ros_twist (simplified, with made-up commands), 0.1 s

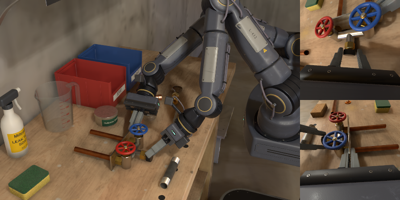R 506 351 45, 0 86 -50, 100 0 0, 4. L 412 421 29, 64 35 -68, 0 -89 -46, 36. Camera 126 1206 706, 30 -81 -51, -94 -35 0

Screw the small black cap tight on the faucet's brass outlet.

right_twist: {linear: {x: 0.000, y: 0.000, z: 0.000}, angular: {x: 0.00, y: 0.00, z: 0.00}}
right_gripper: {position: 0.000}
left_twist: {linear: {x: 0.000, y: 0.011, z: 0.003}, angular: {x: -1.23, y: 0.00, z: 0.00}}
left_gripper: {position: 0.043}
